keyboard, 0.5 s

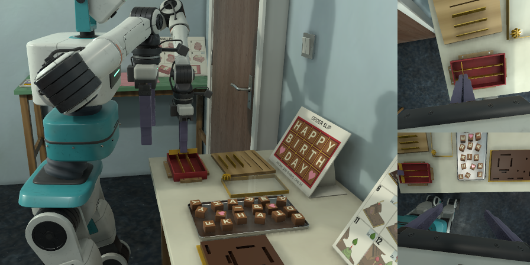R -119 318 935, 0 100 0, 5 0 -100, 128. L -46 506 1293, 0 100 0, 20 0 -98, 1. Base. Camera 562, 0 33 95, 100 -2 0

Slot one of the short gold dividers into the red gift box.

L> f4 q1 z2
